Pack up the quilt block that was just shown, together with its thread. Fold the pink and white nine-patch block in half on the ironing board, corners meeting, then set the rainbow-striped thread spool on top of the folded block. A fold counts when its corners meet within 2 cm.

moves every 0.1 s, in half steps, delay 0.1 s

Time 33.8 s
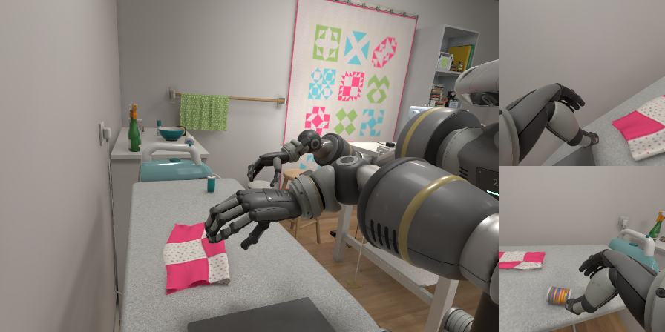C514 R512562453472578444404482523052t512507604i518572605m503572605r489572602l477575592e616559499 L501552349445584505580550533052t513493605i517429606m503428605r489428603l477426592e579531282

L557478477512496507500e532504460
L537488484508496504500e521502475
L518494493
hold
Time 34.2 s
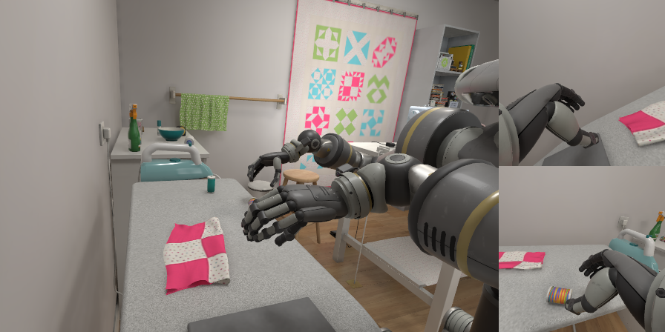C514 R512563453472578444404482523052t512507604i518572605m503572605r489572602l477575592e616559499 L509548345442581509577551538052t513493605i517429606m503428605r489428603l477426592e584532276

hold
hold
hold
R498508494
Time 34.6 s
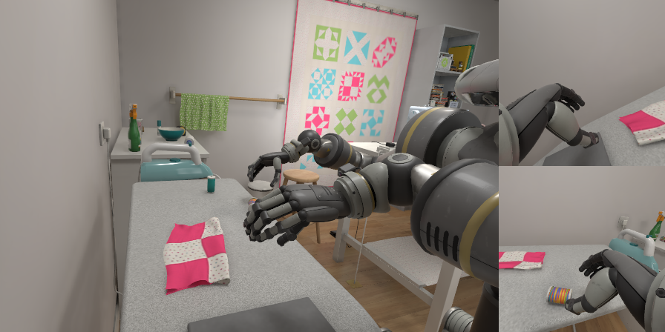C514 R512563453472578444404482523052t512507604i518572605m503572605r489572602l477575592e616559499 L510548345442581509577551538052t513493605i517429606m503428605r489428603l477426592e584532276

R493518488498496500500
R487530477498492500500
R484542469500490500500
R486548465500492500500
